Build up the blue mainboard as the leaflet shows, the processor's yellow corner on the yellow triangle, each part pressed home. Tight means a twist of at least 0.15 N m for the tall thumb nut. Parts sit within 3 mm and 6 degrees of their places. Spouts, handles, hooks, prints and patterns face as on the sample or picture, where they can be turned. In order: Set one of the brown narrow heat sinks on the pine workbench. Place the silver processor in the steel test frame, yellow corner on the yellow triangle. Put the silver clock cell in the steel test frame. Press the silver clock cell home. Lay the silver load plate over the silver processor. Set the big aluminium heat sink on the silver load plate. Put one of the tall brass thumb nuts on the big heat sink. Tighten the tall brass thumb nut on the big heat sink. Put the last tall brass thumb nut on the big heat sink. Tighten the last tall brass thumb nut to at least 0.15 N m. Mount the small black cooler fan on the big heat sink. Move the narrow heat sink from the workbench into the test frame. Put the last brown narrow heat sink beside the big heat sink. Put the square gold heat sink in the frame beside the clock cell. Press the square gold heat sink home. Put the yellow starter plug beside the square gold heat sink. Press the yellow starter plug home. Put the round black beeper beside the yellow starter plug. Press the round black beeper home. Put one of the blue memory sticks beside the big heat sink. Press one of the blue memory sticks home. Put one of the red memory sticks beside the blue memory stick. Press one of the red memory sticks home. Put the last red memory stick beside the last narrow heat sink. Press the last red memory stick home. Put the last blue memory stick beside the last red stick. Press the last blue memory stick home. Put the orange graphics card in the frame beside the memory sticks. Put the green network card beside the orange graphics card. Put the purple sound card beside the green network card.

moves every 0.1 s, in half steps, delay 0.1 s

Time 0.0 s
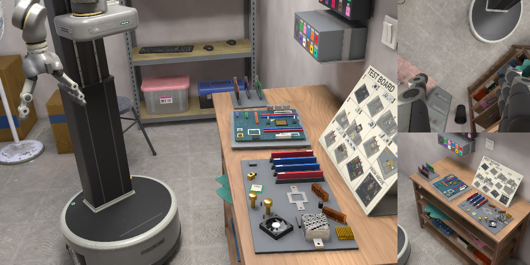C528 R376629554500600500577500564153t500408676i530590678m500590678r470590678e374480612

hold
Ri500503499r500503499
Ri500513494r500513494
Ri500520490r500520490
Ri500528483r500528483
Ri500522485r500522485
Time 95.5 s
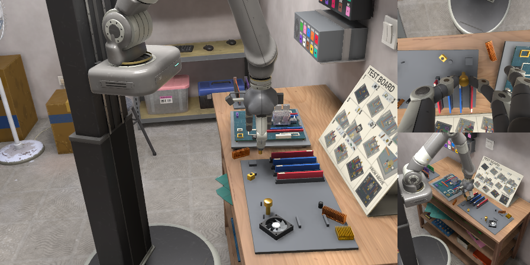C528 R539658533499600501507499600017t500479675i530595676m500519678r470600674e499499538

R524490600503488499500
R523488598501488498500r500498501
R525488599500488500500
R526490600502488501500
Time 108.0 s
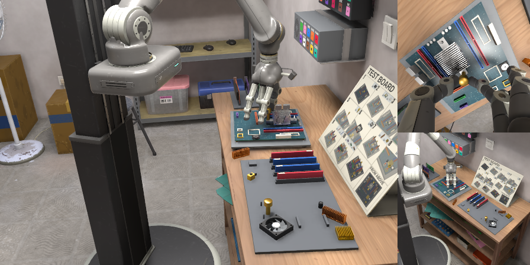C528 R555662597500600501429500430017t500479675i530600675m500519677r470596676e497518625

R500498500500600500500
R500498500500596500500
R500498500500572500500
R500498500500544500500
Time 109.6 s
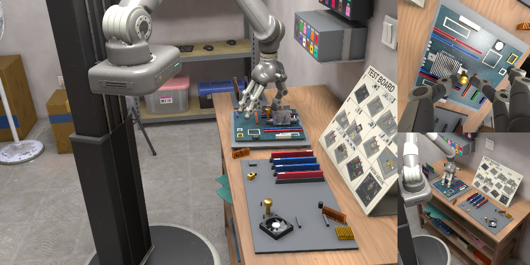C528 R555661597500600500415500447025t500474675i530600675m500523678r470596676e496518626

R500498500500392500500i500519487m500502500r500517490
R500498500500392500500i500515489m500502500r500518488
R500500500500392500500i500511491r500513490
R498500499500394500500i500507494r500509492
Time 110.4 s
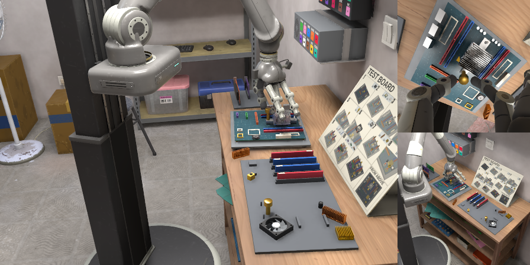C528 R555661597500600500563500423030t500473676i530624658m500525678r470624657e504507604

R498500499500394500500
R500498500502394501500
R500500500501394503500
R500500500500394500500
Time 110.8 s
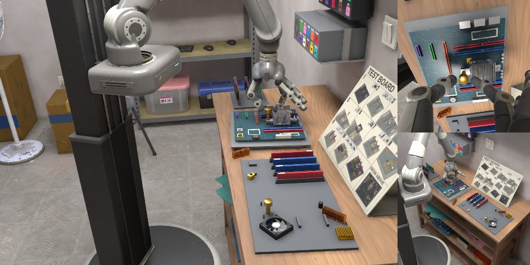C528 R555661597500600500599500485030t500473676i530624657m500525678r470625657e506506596

R500500500500392500500e510496464
R499500497500392500500
R498500499502392501500
R500500500502394501500
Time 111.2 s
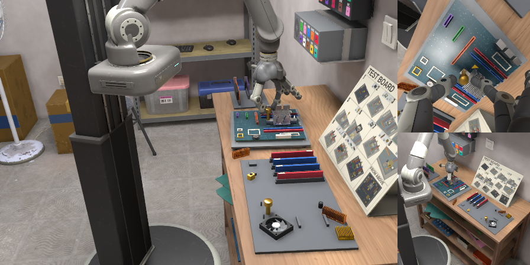C528 R555661597500600500577500564030t500473676i530625657m500525678r470625657e509505588

R500500500500394500500
R500500500500392500500
R500500500500392500500
R501500498500394500500e509504466
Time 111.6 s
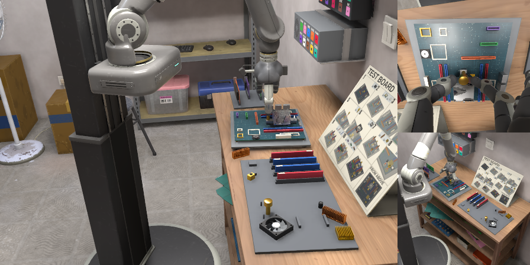C528 R555661597500600500492500600030t500473676i530625657m500525678r470625657e512505576

R498500499500398500500
R500502500500420500500
R500506500500448500500
R500506500500474500500
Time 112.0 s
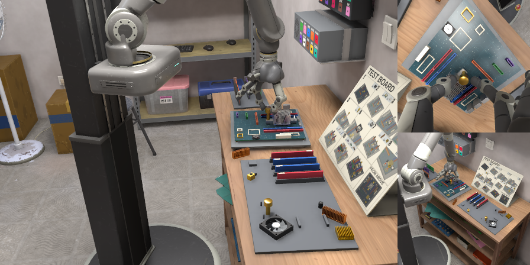C528 R555661597500600500434500575030t500473676i530625657m500525678r470625657e513506570

hold
hold
hold
R501500498500504500500t500507500m500492500
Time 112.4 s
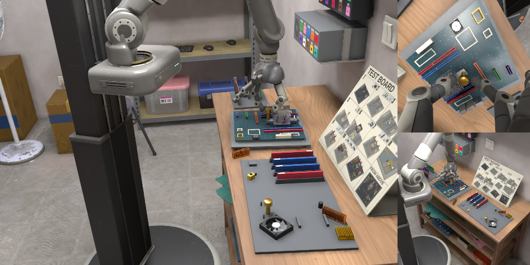C528 R555662597500600500425500567029t500473675i530625657m500525678r470625657e514507569

R500500500500508500500t500511500m500489500
R500500500500514500500t500508500m500493500
R500500500500524500500t500503498i500498502m500494497r500499501
R498500499500554500500t500510495i500494505m500481491r500496504
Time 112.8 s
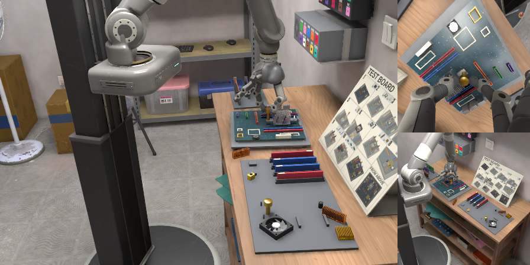C528 R555662597500600500431500573019t500478676i530625657m500521679r470625657e514507570

R498500499500586500500t500518491i500493506m500469484r500492507
R500498500500600500500t500519491i500492506m500469484r500491507
R500498500500600500500t500520491i500492506m500468484r500492507e490496540
R500498500500600500500i500492506r500492506
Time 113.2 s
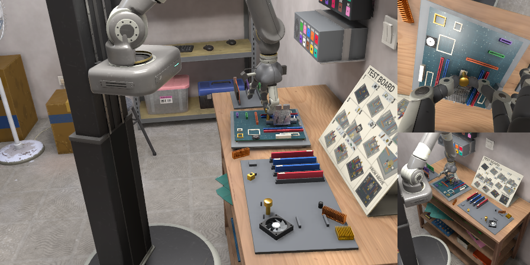C528 R555662597500600500500500600016t500480674i530616664m500519677r470615665e512506578

R500498500500600500500t500520492i500492505r500492505
R500498500500600500500i500492505m500468485r500492505
R500496500500600500500i500492505r500494504
R501498498500600500500i500492505r500493504
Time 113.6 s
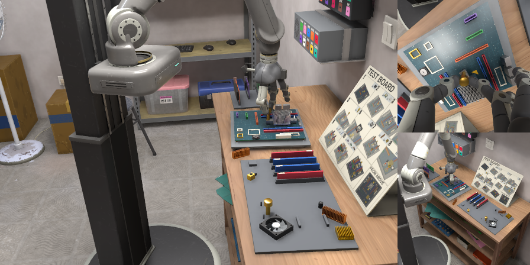C528 R555662597500600500571500571016t500480675i530606670m500519677r470606671e510506586

R501498498498600499500i500492505
R501498498498600499500i500492504r500497502e485502549
R500498500500600500500r500497501
R499498497500600500500
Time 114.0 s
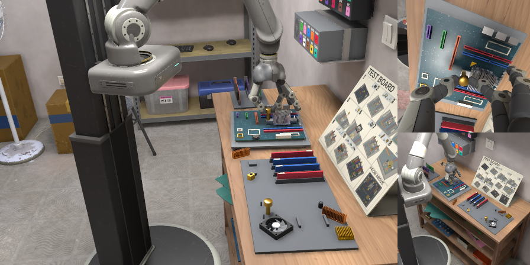C528 R555662597500600500600500500016t500479675i530597675m500519677r470601674e507506595

R499498497500600500500i500498501r500499500
R498498499500600500500r500497501
R498498499499600502500r500496502
R498498499499600502500
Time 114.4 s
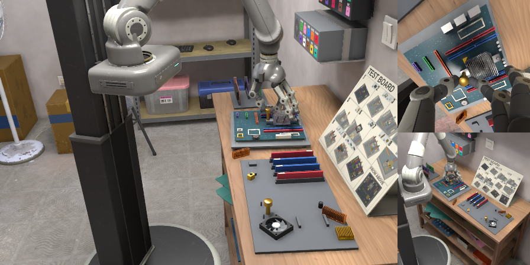C528 R555662597500600500577500436016t500479675i530595676m500519677r470598675e505508602

R498498499498600499500
R498498499498600499500
R498498499500600500500e480522553
R498498499500600500500
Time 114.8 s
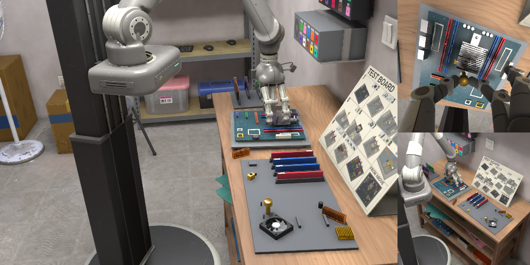C528 R555662597500600500510500400016t500479675i530595676m500519677r470595676e502511612

R498498499498600499500
R498498499498600499500
R498498499500600500500
R498498499500600500500
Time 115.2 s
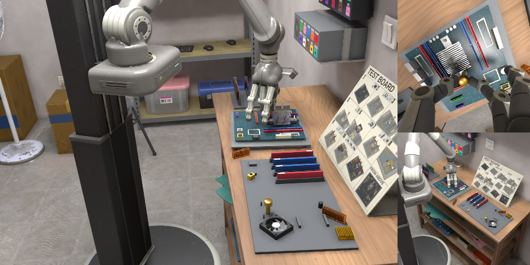C528 R555662597500600500436500423016t500479675i530595676m500519677r470595676e498517624

R498498499500600500500
R498498499500600500500
R500496500500596500500
R500496500500572500500
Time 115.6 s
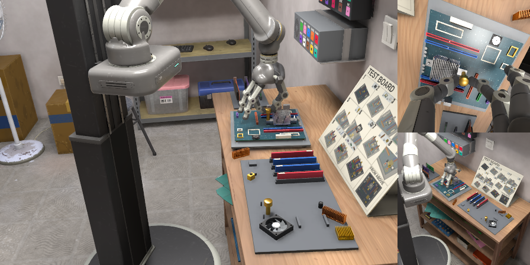C528 R555662597500600500400500490016t500479675i530595676m500519677r470595676e494524633

R500498500500546500500
R500498500500522500500
hold
hold
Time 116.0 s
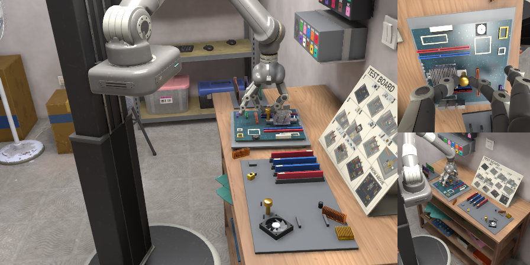C528 R555662597500600500402500521016t500479675i530595676m500519677r470595676e492529637

R500496500500496500500t500516494m500476489
R500496500500492500500t500505498m500491497
R500494500500488500500t500499500m500501500
R500490500500480500500t500498500m500502500
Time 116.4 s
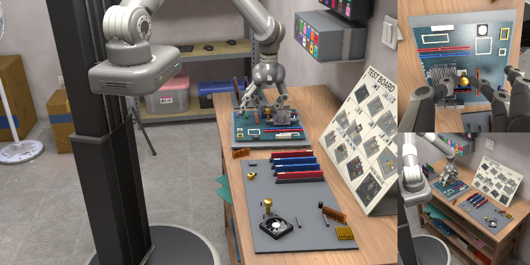C528 R555662597500600500401500517018t500479675i530595676m500520678r470595676e492528637

R498492499500446500500t500497500m500503500
R498496499500408500500t500497500
R498500499500394500500t500497500m500502500e514464462
R500500500500392500500i500504498r500504498
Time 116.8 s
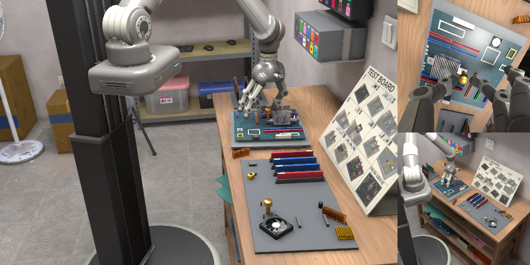C528 R555661597500600500406500466024t500475675i530595676m500523678r470595676e494523632

R499498502500392500500t500498500i500516491m500502500r500516491
R500498500500392500500i500519489r500520488
R499500497500392500500i500519488r500519487
R500500500500392500500t500499500i500515489m500501500r500515489
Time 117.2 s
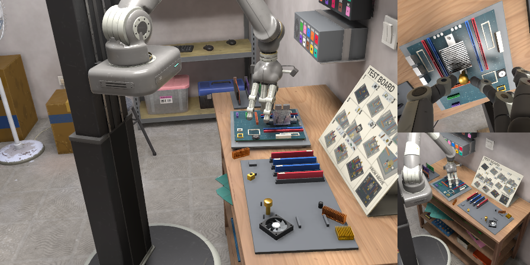C528 R555661597500600499463499407028t500473675i530610668m500525678r470611668e497515622

R500498500500392500500i500511492r500510492
R498498499502394501500i500507494r500506495
R498500499501394503500r500503497
R500500500499392502500i500502498
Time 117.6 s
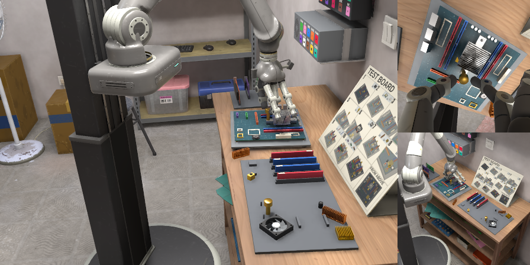C528 R555661597500600500544500410030t500473676i530623659m500525678r470623658e501509610

R502500501500392500500i500504496
R500500500502394501500
R499498497502394501500e513490459
R499498497500394500500
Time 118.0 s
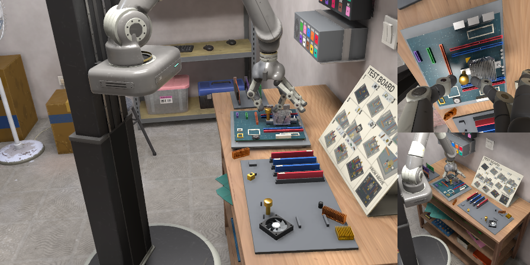C528 R555661597500600500597500474030t500473676i530622659m500525678r470624657e505506599

R497500501500392500500i500503497
R500500500500394500500
R501500498499394502500
R500500500499394502500i500503497
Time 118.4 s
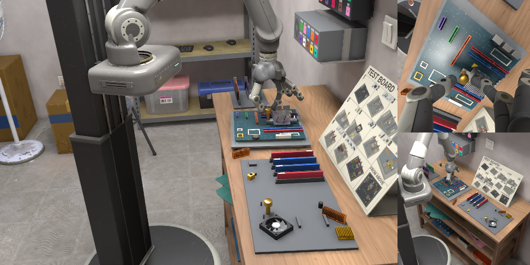C528 R555661597500600499584500555030t500473676i530621660m500525678r470624657e508505590

R499500502502394501500
R500500500502392501500
R499500497500392500500
R500500500500394500500i500503497
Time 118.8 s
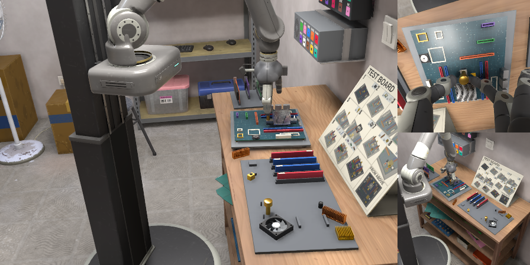C528 R555661597500600500514500599030t500473676i530621661m500525678r470624657e510505581

R500500500500394500500
R501500498500398500500e508504467
R500504500500420500500i500503497
R499506502500448500500
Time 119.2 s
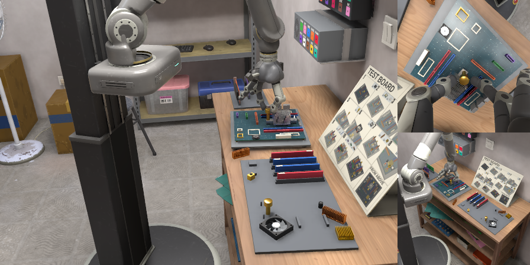C528 R555661597500600500439500580030t500473676i530619662m500525678r470624657e512506572

R499504502500474500500i500503497
Ri500503497
Ri500503497
Ri500503497
Rt500503500i500508493m500496500
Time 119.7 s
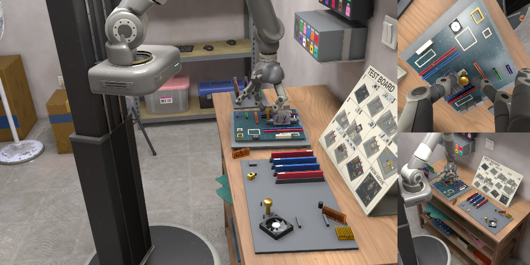C528 R555661597501600500427501568030t500473676i530616664m500525678r470624657e514506570

R500500500500504500500t500511500m500488500
R500500500500508500500
R500500500500512500500t500503499i500505496m500495498r500499501
R501500498500524500500t500508496i500501499m500484492r500497503
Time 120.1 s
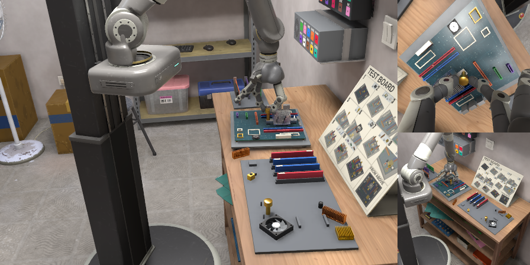C528 R555661597500600500430501572019t500478676i530622660m500520679r470624657e513506571

R500502500500556500500t500517492i500496503m500472486r500494505
R500500500500586500500t500520491i500492506m500468484r500492506
R501498498500598500500t500521491i500492506m500467484r500492506
R499498497500600500500i500492506r500492506
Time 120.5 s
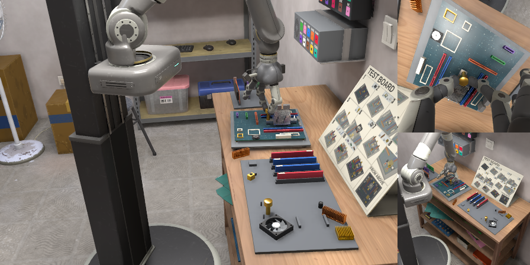C528 R555662597500600500481500598016t500479675i530616664m500518677r470617663e512506576

R498498499500600500500i500492505r500492505
R498498499500600500500i500492505r500492505
R498498499500600500500i500492505r500492505e488498544
R498498499500600500500i500492505r500493504
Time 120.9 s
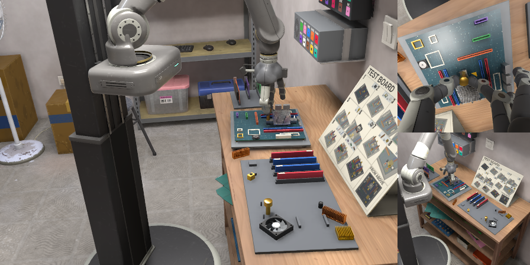C528 R555662597500600500548500588016t500480675i530608669m500519677r470608668e511505582

R500498500498600499500i500492505r500493504
R498498499498600499500i500493504r500493504
R498498499500600500500
R498498499500600500500r500494503
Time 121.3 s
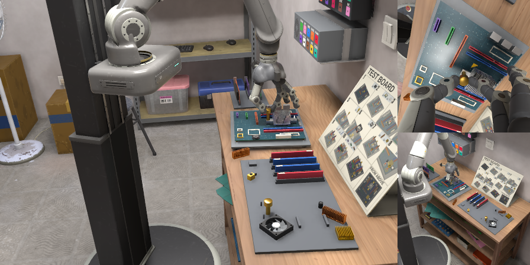C528 R555662597500600500596500528016t500480675i530599675m500519677r470600673e508506592

R498498499500600500500
R498498499500600500500
R498498499500600500500
R498498499500600500500
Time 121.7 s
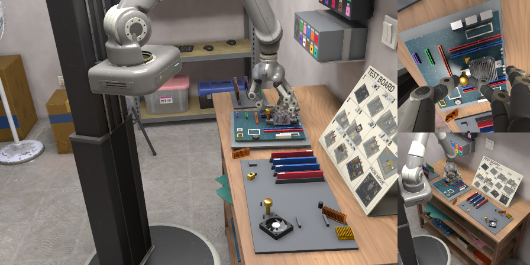C528 R555662597500600500582500443016t500480675i530598676m500518677r470596676e505507602

R498498499500600500500
R498498499500598500500e480518553
R498498499500598500500
R498498499498600499500
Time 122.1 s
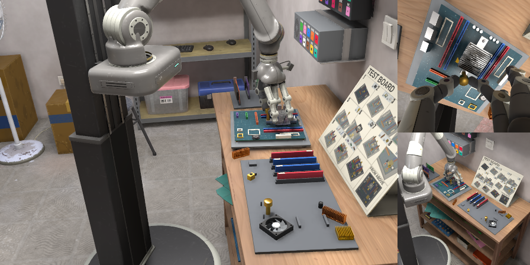C528 R555662597500600500528500404016t500479675i530598676m500518677r470596676e502510610

R498498499500600500500
R498498499500600500500
R498498499500600500500
R498498499500600500500
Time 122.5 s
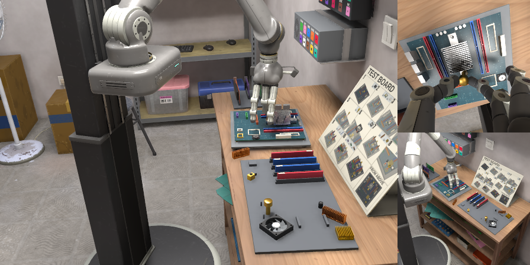C528 R555662597500600500452500412016t500479675i530598676m500518677r470595676e498515621

R498498499500600500500
R498498499500600500500
R498498499500600500500
R500496500498596499500
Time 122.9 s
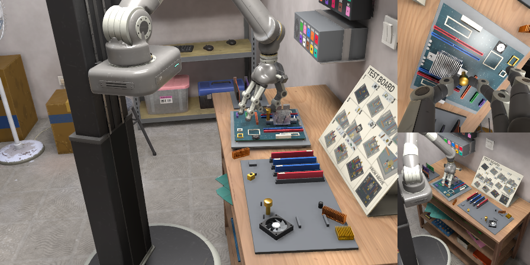C528 R555662597500600500404500472016t500479675i530598676m500518677r470595676e495522631

R500496500498572499500
R500498500500544500500
R500498500500520500500
R498496499500506500500
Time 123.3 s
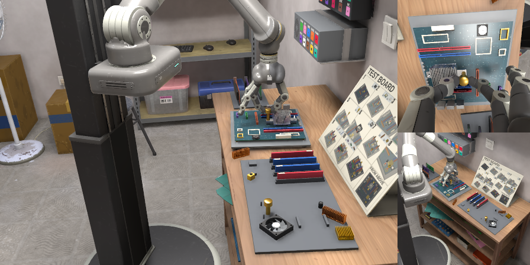C528 R555662597500600500402500519016t500479675i530598676m500518678r470595676e492529638

hold
hold
R500496500500496500500t500511496m500483493
R500496500500492500500t500499500m500499500
